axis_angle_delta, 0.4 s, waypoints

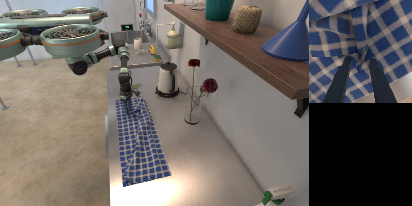R 335 -194 25, 0 0 -100, -62 -79 0, 31. Camera 310 -1120 784, 17 77 -61, 98 -22 -1

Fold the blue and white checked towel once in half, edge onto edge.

position: 0.0 0.0 -0.3; rotation: -0.14 0.04 -0.99 0.3; gripper: 0.0
